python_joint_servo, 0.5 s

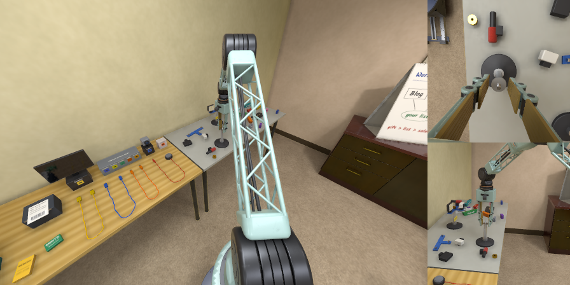R joints 41 53 74 0 53 56, 744 -624 164, 0 0 -100, 99 -13 0, 46. Torso joints 149. Camera 43 150 812, 57 -55 -61, -69 -72 0
arm.servo_j([0.718, 0.927, 1.296, -0.001, 0.919, 0.981])
arm.gripper.move(0.046)
torso.move(0.149)

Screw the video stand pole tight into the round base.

arm.servo_j([0.718, 0.926, 1.296, 0.001, 0.918, 0.181])
